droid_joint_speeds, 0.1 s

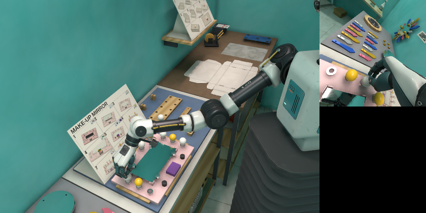R joints 47 -4 44 23 -62 -46, 648 -113 104, 3 0 -100, 74 68 3, 0, tips 16 45 121, 24 60 126, 6 60 126, -10 40 66, -22 39 59. Torso joints 455. Base. Camera 574 659 1024, -8 -80 -60, -99 13 -3

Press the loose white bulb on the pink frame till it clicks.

[0.01, 0.00, -0.05, 0.01, 0.04, -0.02, 0.69, -0.003, -0.029, -0.001, 0.000, 0.000, 0.000, 0.000, 0.000, 0.000, 0.000, 0.000, 0.000, 0.000, 0.000, 0.000, 0.000, 0.000, 0.000, 0.00]
